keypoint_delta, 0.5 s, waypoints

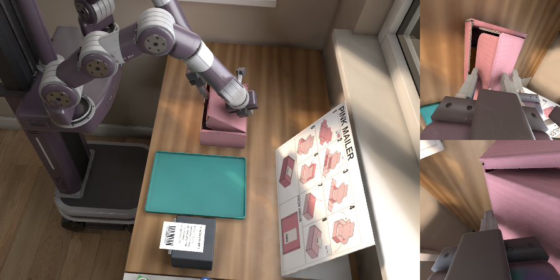R 167 948 841, 38 84 39, -92 38 7, 0. L 48 905 881, 44 90 -3, 90 -44 -7, 52. Base. Camera 1766, 3 80 60, 100 -4 0

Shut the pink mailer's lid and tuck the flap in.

R511480476523492498468516493 L482518501497509500462508502 B500500500
